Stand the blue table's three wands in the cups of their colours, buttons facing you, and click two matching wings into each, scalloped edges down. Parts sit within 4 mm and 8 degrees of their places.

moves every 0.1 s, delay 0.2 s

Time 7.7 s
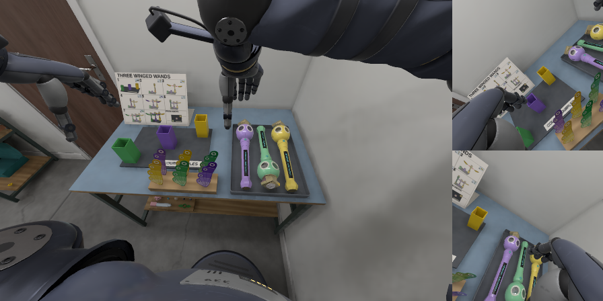C550 R506554327500600500522500598096t515488623i521606624m504606625r487607622l472604602e581516292 L432551315500600500478500402096t515512623i521394624m504394625r487393622l472396602e370528239 E512550

R500480500e500479500 L501479500e500479500
R500480500e500480500 L500479500e500479500
R500478500e500480500 L500479500e500480500
R500480499e500480500 L500480499e500481500
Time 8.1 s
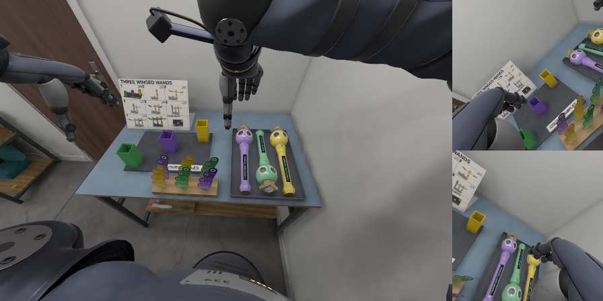C550 R506554328500600500522500598096t515488623i521606624m504606625r487607622l472604602e581516292 L432551316500600500478500402096t515512623i521394624m504394625r487393622l472396602e370528239 E512550

R500481499e500480500 L500481499e500480499
R501480500e500480500 L500480500e500479500
R501479500e500480500 L500479500e500479500
R500479500e500479500 L501479500e500480500
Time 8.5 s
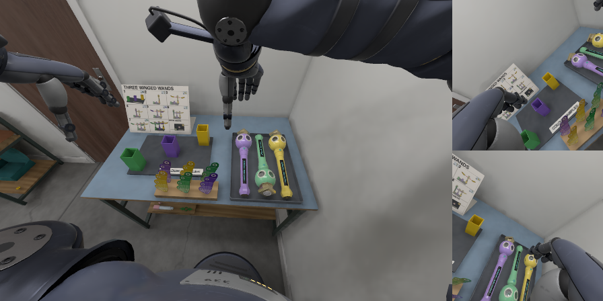C550 R506554327500600500522500598096t515488623i521606624m504606625r487607622l472604602e581516292 L432551315500600500478500402096t515512623i521394624m504394625r487393622l472396602e370528239 E512550

R500480500e500480500 L501480500e500480500
R500481500e500480500 L500481500e500481500
R500481500e500481500 L500481500e500481500
R500481500e500481500 L500481500e500481500
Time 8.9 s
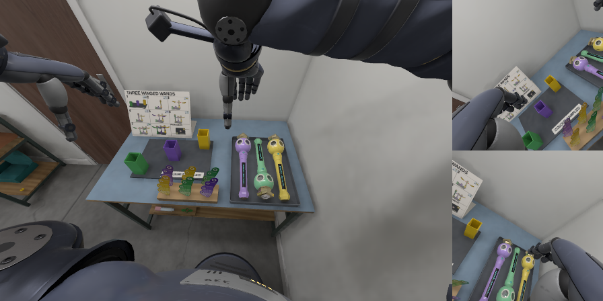C550 R507554327500600500522500598096t515488623i521606624m504606625r487607622l472604602e581516292 L432551315500600500478500402096t515512623i521394624m504394625r487393622l472396602e370528239 E512550

R500480500e500481500 L500480500e500481500
R500482500e500481500 L500481500e500481500
R500483499e500481501 L500483500e500481499
R500485499e501482501 L500485499e500481498
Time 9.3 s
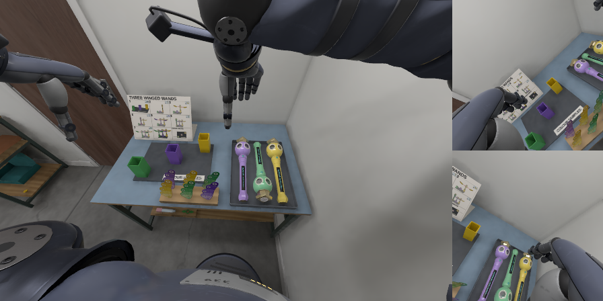C550 R507554328500600500522500598096t515488623i521606624m504606625r487607622l472604602e581516292 L432551316500600500478500402096t515512623i521394624m504394625r487393622l472396602e370528239 E512550

R501488500e501486501 L500489499e500485498
R501493500e501493501 L501493500e500492500
R500498500e500498500
hold
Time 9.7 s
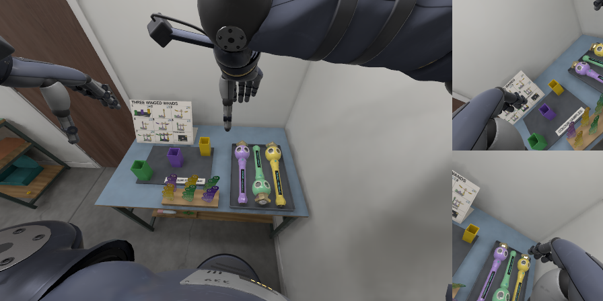C550 R506555327500600500522500598096t515488623i521606624m504606625r487607622l472604602e581516293 L431553315500600500478500402096t515512623i521394624m504394625r487393622l472396602e370528239 E512550

hold
hold
hold
B500500501
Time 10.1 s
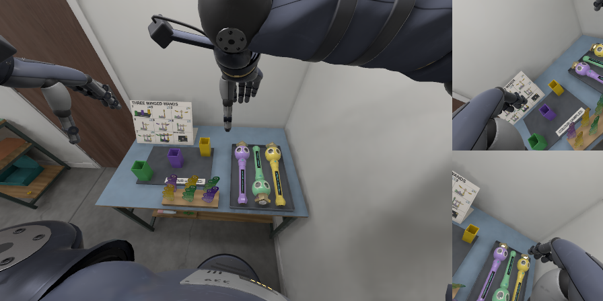C550 R507556327500600500522500598096t515488623i521606624m504606625r487607622l472604602e581516292 L432553315500600500478500402096t515512623i521394624m504394625r487393622l472396602e370528239 E512550

B500500507
L500500500 B500500516
B500500526
L498500499 B500500534
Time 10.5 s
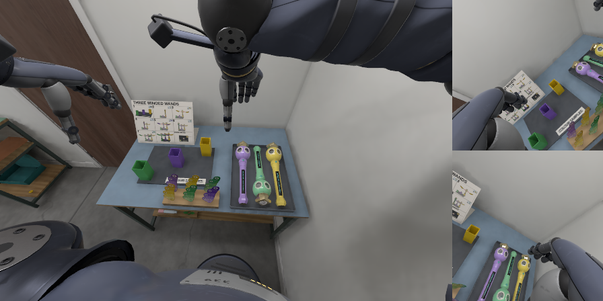C550 R506556327500600500522500598096t515488623i521606624m504606625r487607622l472604602e581516292 L432553315500600500478500402096t515512623i521394624m504394625r487393622l472396602e370528240 E512550

B500500542
B500500550
R499499500 L499499499 B500500557
B500500564
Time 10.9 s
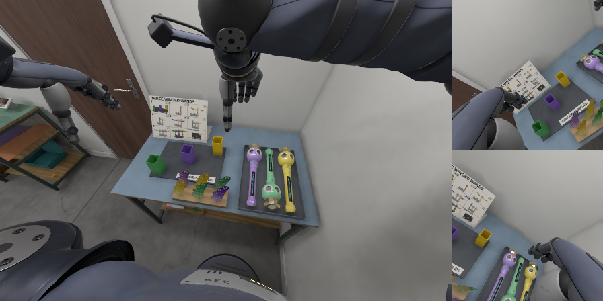C550 R506556327500600500522500598096t515488623i521606624m504606625r487607622l472604602e583516291 L431553315500600500478500402096t515512623i521394624m504394625r487393622l472396602e370529241 E512550

R499500499 B500500569
R499500499 B500500573
B500500577
L500500499 B500500580
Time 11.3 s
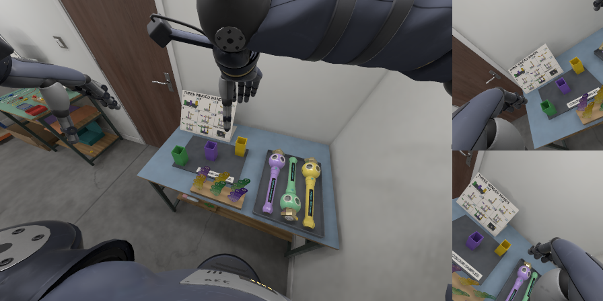C550 R506556327500600500522500598096t515488623i521606624m504606625r487607622l472604602e583516290 L431553315500600500478500402096t515512623i521394624m504394625r487393622l472396602e370529242 E512550

B500500581
B500500581
B500500581
B500500579
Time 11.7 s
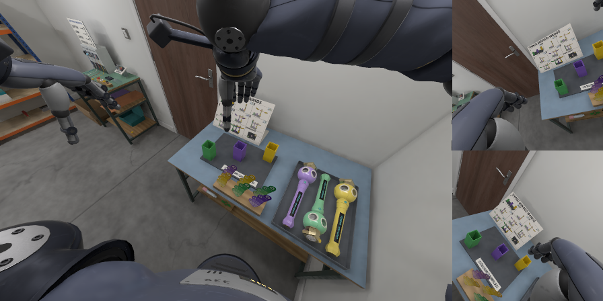C550 R506556327500600500522500598096t515488623i521606624m504606625r487607622l472604602e583516290 L431553315500600500478500402096t515512623i521394624m504394625r487393622l472396602e371529242 E512550

B500500576
B500500572
B500500567
B500500561
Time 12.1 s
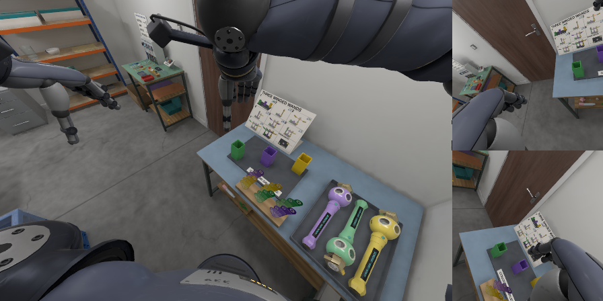C550 R506556328500600500522500598096t515488623i521606624m504606625r487607622l472604602e583516290 L431553315500600500478500402096t515512623i521394624m504394625r487393622l472396602e371529242 E512550

B500500555
B500500548
B500500540
B500500531
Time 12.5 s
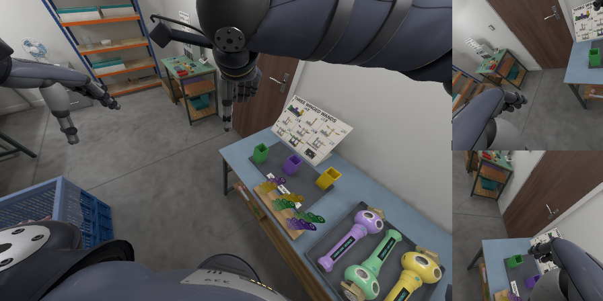C550 R506556328500600500522500598096t515488623i521606624m504606625r487607622l472604602e582516291 L431553315500600500478500402096t515512623i521394624m504394625r487393622l472396602e371529241 E512550

R502500500 L502500501 B500500522
B500500513
R503500500 B501500503
R502500500 B509500489
